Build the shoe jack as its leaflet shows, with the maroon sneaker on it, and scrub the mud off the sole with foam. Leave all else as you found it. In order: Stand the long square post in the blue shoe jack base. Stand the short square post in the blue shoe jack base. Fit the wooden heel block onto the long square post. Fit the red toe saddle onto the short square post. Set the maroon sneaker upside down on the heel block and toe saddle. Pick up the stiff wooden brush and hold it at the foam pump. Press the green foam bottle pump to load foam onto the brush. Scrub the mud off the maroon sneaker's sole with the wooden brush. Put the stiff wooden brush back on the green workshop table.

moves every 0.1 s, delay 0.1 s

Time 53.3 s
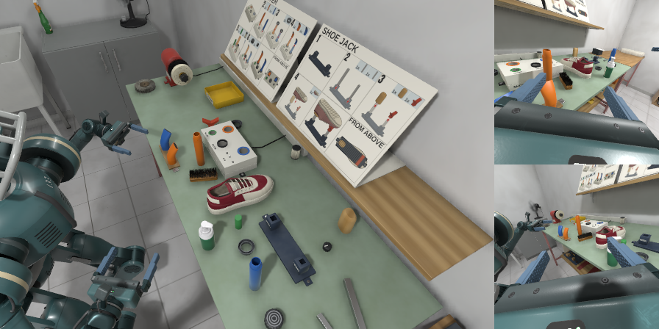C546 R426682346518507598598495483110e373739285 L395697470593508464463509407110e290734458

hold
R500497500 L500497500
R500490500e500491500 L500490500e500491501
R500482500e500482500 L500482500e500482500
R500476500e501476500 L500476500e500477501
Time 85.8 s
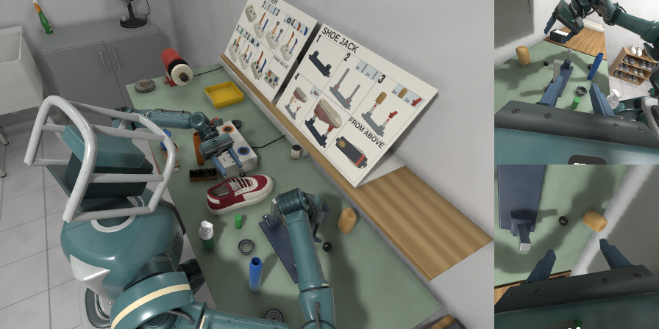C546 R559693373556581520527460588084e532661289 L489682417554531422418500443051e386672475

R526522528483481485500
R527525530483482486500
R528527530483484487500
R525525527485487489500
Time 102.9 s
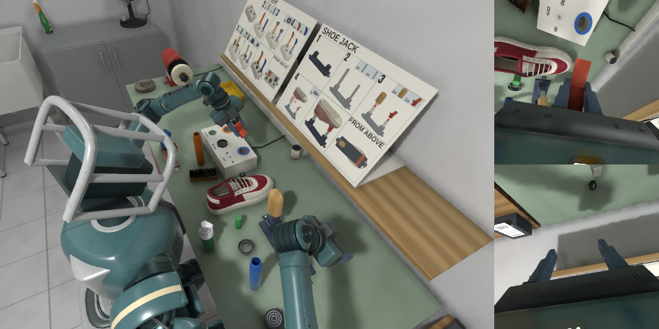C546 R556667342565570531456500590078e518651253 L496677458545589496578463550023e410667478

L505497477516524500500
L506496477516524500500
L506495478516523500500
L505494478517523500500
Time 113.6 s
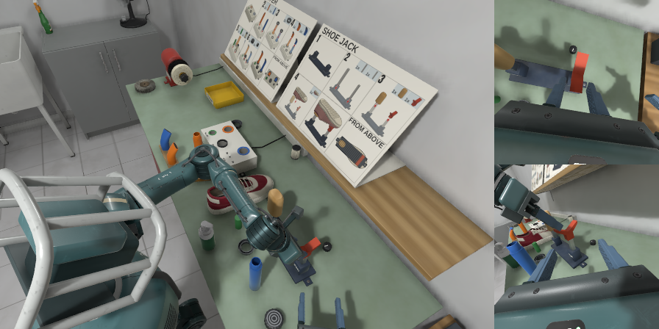C546 R546697320516514598599500484078e506684198 L534692353553581526543501410039e468654406

L461494536498502504540
L460501546498502505540
L462506550498502504540
L463510552498501503540
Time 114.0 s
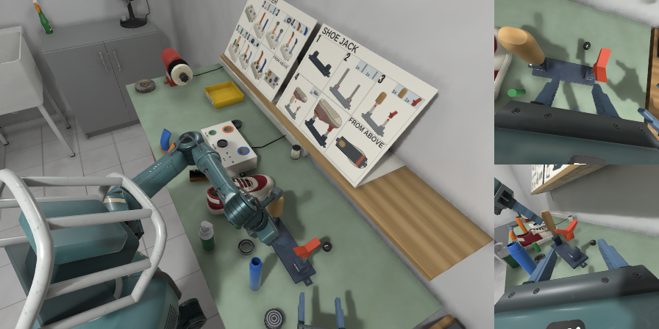C546 R546697320516514598599500484078e506684198 L519690369549585522541500409070e449655422

L463512552499500503535
L463513551
L463513550
L462513549500499501500
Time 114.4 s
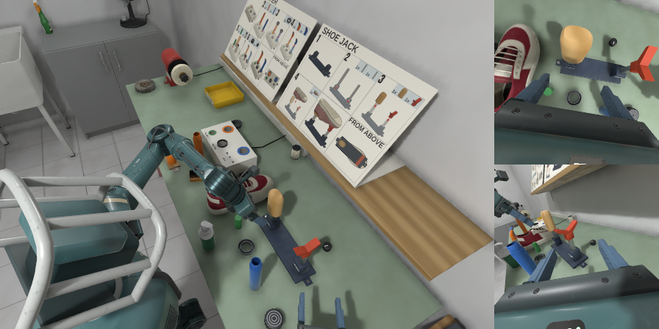C546 R546697320516514598599500484078e506684198 L505694388546586520540500408102e430659432

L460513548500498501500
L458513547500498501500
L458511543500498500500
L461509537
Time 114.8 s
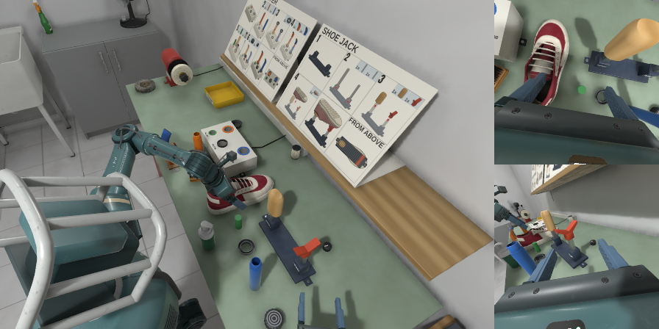C546 R546697320516514598599500484078e506684198 L486700411545587521542500409110e392662433

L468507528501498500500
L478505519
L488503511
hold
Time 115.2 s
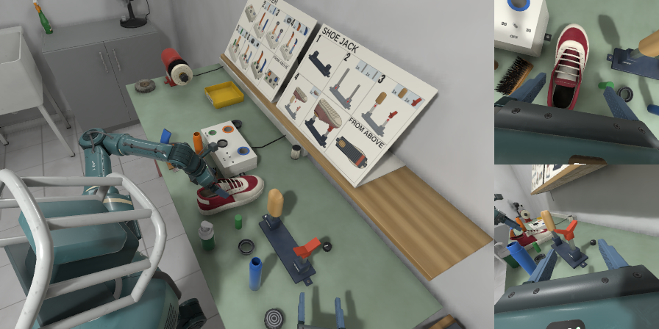C546 R546697320516514598599500484078e506684198 L475702421545587522543500410110e378661429

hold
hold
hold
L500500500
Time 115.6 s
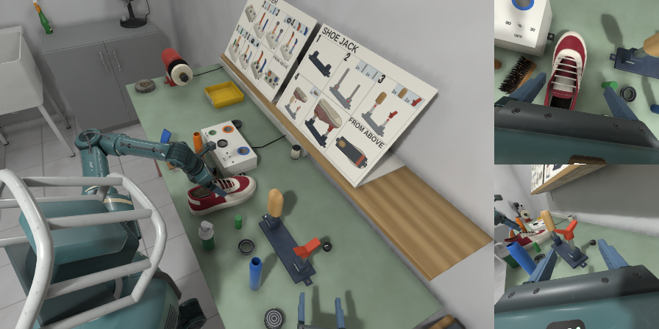C546 R546697320516514598599500484078e506684198 L474703422545587522544500410110e377661428

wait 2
L496497500499500502500
L491494500498500504500
L484492502497500507500
L477493502496500510500
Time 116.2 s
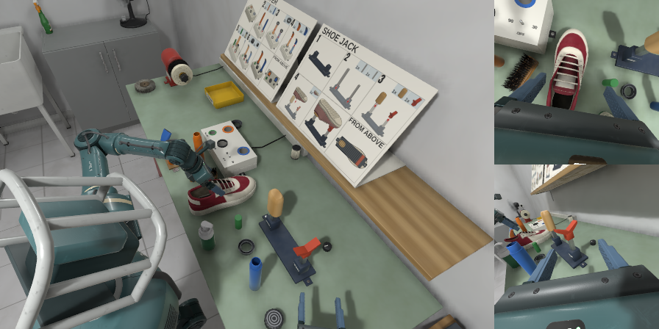C546 R546697320516514598599500484078e506684198 L470701422540589520543501410110e376661428

L471499500495500510500
L468505497495500508500
L474506495497500505500
L484504494
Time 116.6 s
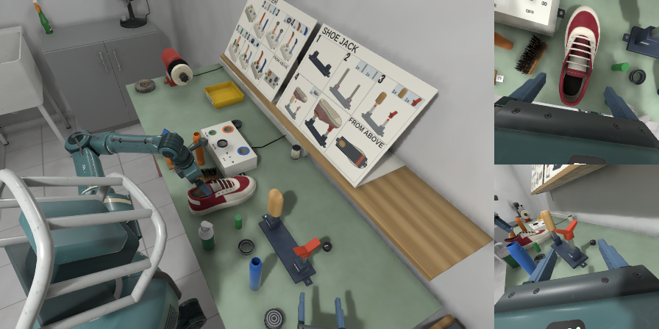C546 R546697320516514598599500484078e506684198 L459701421530594514543500410110e369660424

L493502496
hold
L500500500
hold
hold
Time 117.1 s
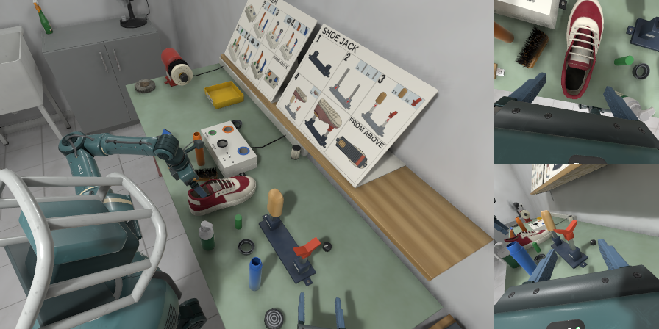C546 R546697320516514598599500484078e506684198 L457702420529595514543500410110e367660423

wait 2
L503505502
L507511503
L513521506500501500500
L517528508
